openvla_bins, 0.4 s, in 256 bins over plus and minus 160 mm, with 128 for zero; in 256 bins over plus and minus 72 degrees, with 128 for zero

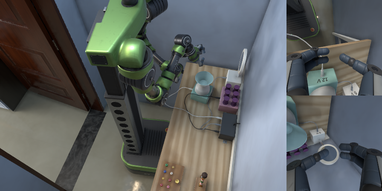R 382 -252 1551, 67 -5 74, -11 -99 3, 23, tips 0 -21 130, 12 20 130, -12 20 130. L 250 -134 1755, 16 31 94, 42 -88 22, 23, tips 0 20 129, 12 -20 130, -12 -20 131. Base. Camera 2318, -10 -55 -83

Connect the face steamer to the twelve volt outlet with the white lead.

128 128 128 128 128 128 47 128 128 128 128 128 128 128 128 128 127 126 128 128 128 128 47 128 128 128 128 128 128 128 128 128 128 128 128
